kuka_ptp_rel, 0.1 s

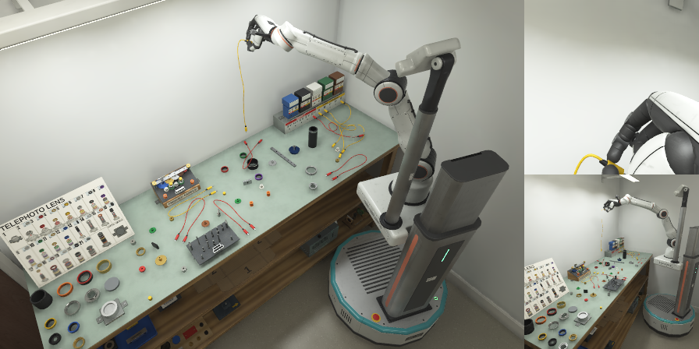R joints -51 23 53 -68 57 69, 665 535 1437, 54 43 -72, 84 -24 48, 0, tips 25 53 154, 27 79 157, 9 64 89, -14 61 79, -31 59 72. Torso joints 513. Base. Camera -757 816 2110, 68 -14 -72, -27 -96 -7

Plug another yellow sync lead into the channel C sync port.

PTP_REL {A1 0.00, A2 0.06, A3 -0.73, A4 -0.09, A5 -0.03, A6 -0.03}
SET_index({index_x -0.3, index_y -1.0, index_z -0.5})
